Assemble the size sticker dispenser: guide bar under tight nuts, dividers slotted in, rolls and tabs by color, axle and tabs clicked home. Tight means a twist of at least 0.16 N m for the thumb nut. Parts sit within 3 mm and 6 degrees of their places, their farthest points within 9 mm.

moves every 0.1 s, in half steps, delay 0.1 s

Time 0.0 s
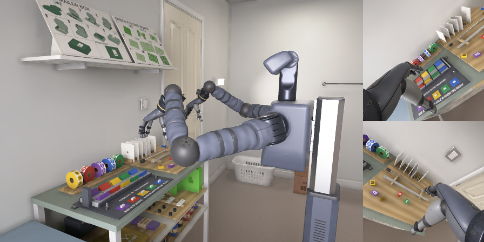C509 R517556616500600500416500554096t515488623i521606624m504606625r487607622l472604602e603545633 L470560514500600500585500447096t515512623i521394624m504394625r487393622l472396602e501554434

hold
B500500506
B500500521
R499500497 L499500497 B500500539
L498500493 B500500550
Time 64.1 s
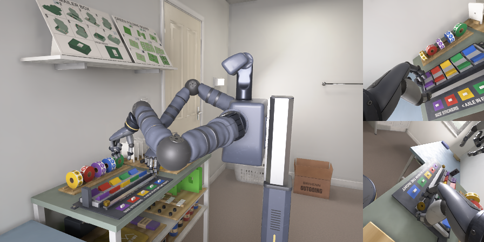C509 R467613548500600501472501404030t515523624i524568625m507569625r490540566l479539560e516508601 L439575490500600500592500461038t515480624i524427625m506427625r490460566l478461559e493548408

Rt500503500i500495500m500496500e498502499
Rt500503501i500495500m500496501
R500500500500506500500t499503501i500500499m500501501
R500500500500544500500t499504500i500501500m500501500
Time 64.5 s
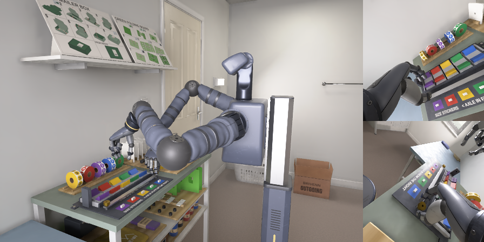C509 R466614548500600501472501404022t516527624i524563626m507565625r490540566l479539560e516509602 L439575490499600500592500461038t515480624i524427625m506427625r490460566l478461559e493548408

R500498500497584501500t500506500
R502498501499604502500t501505499i500498500m500496499e514486515
R504498499500600500500t502516495i499492498m499491497r500500498l500500498
R508502501503568497500t504527490i498488496m499487495r500500497l500500497
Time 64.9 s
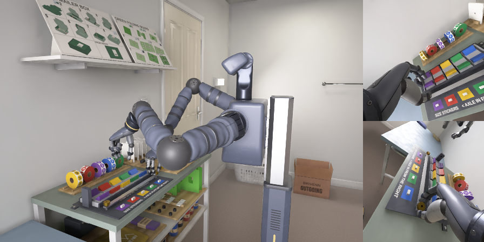C509 R466614547499600499430498429022t513528625i524564626m507565625r490540566l479539560e518506604 L439575490500600500592500461038t515480624i524427625m506427625r490460566l478461559e493548408

R504500499501526498500t506528489i498487495m499488495
Ri497484494m500487494r500500497l501500497
Rt508526490m500488495r500500497
R503500497500506500500t509525490l501500498
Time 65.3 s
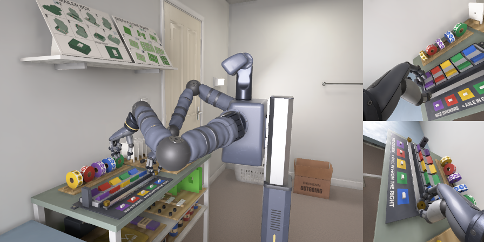C509 R466614548500600500411500453014t510533623i524563625m506561624r491540562l479539556e518509607 L439575490500600500592500461038t515480624i524427625m506427625r490460566l478461559e493548408

R503500497500542500500r499500497l500500498e492510493
R504500495500576500500e484532499
R504498495500560500500r500501497l500500498e485536501
R503498497500526500500
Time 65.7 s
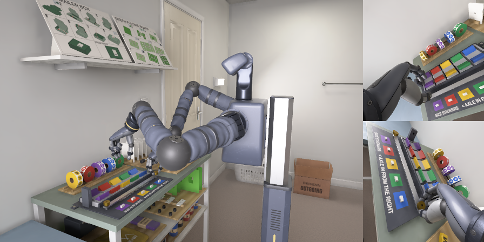C509 R466614548500600500402500480014t510533623i524563625m506561624r490540559l479539554e516512607 L439575490500600500592500461038t515480624i524427625m506427625r490460566l478461559e493548408

hold
Rt511525490r499501499l500501499
R501500496500502500500
R501500496500518500500e493520502
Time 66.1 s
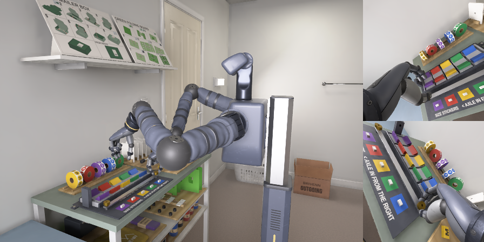C509 R467614548500600500400500492014t510533623i524563625m506561625r490541557l479540552e516514607 L439575490500600500592500461038t515480624i524427625m506427625r490460566l478461559e493548408

R501498496499536497500t512526490i497484494r500502499l500501499e489540507
R501500496499530497500
R501500496500514500500
hold
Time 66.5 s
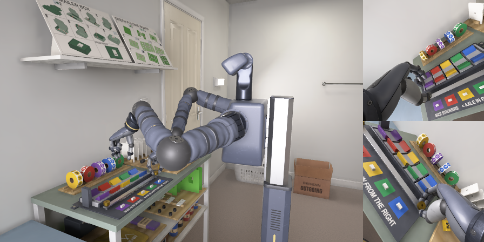C509 R467614548500600500400500509014t509533623i524563625m506561624r490543556l478541551e514519608 L439575490500600500592500461038t515480624i524427625m506427625r490460566l478461559e493548408

Rt513526490m499488494l500501500
Rt511521493i498487496m499490496
Rt504508498i499495499m500496499l501500500
Rt500499500i500501500m501501500l500499500
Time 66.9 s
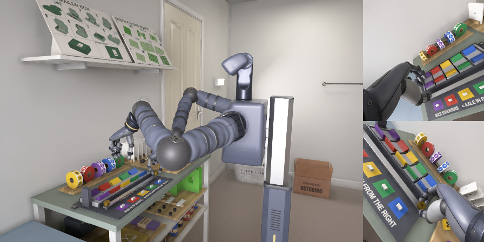C509 R467614548500600500401500511014t509533623i525563625m505561624r490543556l478542551e514520608 L439575490500600500592500461038t515480624i524427625m506427625r490460566l478461559e493548408

Rt500498500i499502500m501502500
Rt501497500i499503500m500503500
Rt501496500i500504500m500504500
Rt503491500i500508500m500509500r500499502l501500501
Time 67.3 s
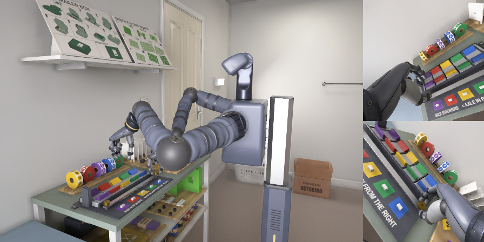C509 R467614548500600500401500511019t509530624i524565625m506564625r490543556l478541551e514520607 L439575490500600500592500461038t515480624i524427625m506427625r490460566l478461559e493548408

Rt504493501m501509501r500498506l501498505
Rt504496501i500502500m500504501r500499504l501499504
Rr500497504
Rt502500500m500498500r500498504l500500502
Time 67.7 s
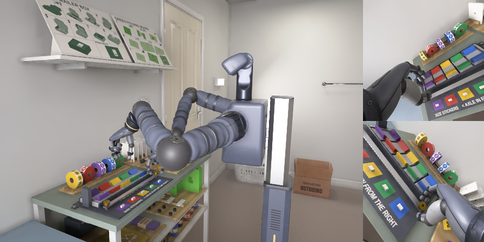C509 R467614547500600500401500511035t513522624i524572625m506573626r490541560l478540555e514520607 L439575490500600500592500461038t515480624i524427625m506427625r490460566l478461559e493548408

hold
Rl500500502
Rr500500502
R502498501500494500500r500501502l501500502e501508509
R501498503500460500500e515510543
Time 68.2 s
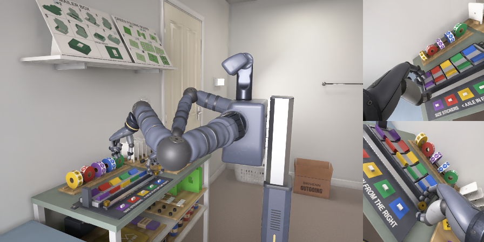C509 R467614547500600500401500511034t515522624i524571625m506571626r490539565l478540557e514520607 L439575490500600500592500461038t515480624i524427625m506427625r490460566l478461559e493548408

R501498503500420500500
R501498504500406500500l500499501
R501500503500410500500e518452502
R500500500498424499500 L501500498
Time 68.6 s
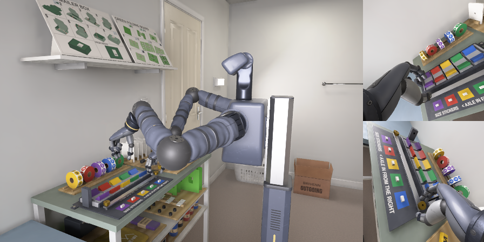C509 R467614548500600501406501465034t515522624i524571625m506571626r490540566l479539559e518519616 L439575490500600500592500461038t515480624i524427625m506427625r490460566l478461559e493548408

R498498499498448499500
R498496499500468500500
R498496499499476502500
R497498501497476501500e497482465
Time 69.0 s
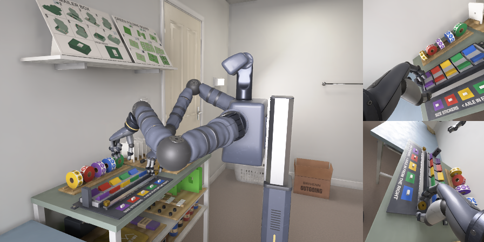C509 R467614548500600501429501429034t515522624i524571625m506571626r490540566l478539560e518506605 L439575489500600500592500461038t515480624i524427625m506427625r490460566l478461559e493548408

R499500502498476499500e497498491
R501502503501476498500e497508503
R502502501500476500500
R502500501500476500500e497508503
